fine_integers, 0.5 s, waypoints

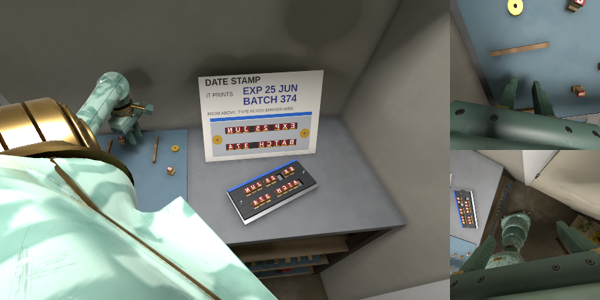R 428 -242 533, 2 0 -100, 0 -100 0, 110. L 226 658 90, -1 -1 -100, -87 -49 1, 27. Base. Head 46 51. Camera 85 55 669, 44 46 -77, 72 -70 0
42793,-24169,53312,-31402,8,-291,11000,22598,65779,8957,27043,-15785,-58,2704,0,0,0,8020,8852

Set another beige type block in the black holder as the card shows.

42811,-24171,53292,-31408,7,-278,11000,19749,75288,6901,30231,-8541,-167,2704,-8,7,1,8016,8853
